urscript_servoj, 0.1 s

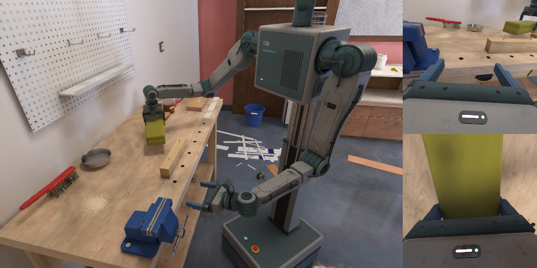R joints 13 43 83 32 -101 104, 502 -599 86, -7 -16 -98, -94 35 1, 100. L joints 4 -2 84 79 -58 93, 586 49 67, 52 -84 -16, -85 -53 0, 110. Torso joints 926. Camera 909 652 737, -44 -75 -50, -85 52 -3
servoj([0.2314, 0.7483, 1.4467, 0.5621, -1.7625, 1.8135]) # right
rq_move(24) # right
servoj([0.0649, -0.0301, 1.4594, 1.3817, -1.0078, 1.6163]) # left
rq_move(1) # left
set_torso([0.926])

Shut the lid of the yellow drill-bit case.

servoj([0.2016, 0.7274, 1.3761, 0.5460, -1.6660, 1.8099]) # right
rq_move(70) # right
servoj([0.0644, -0.0288, 1.4595, 1.3842, -1.0077, 1.6154]) # left
rq_move(0) # left
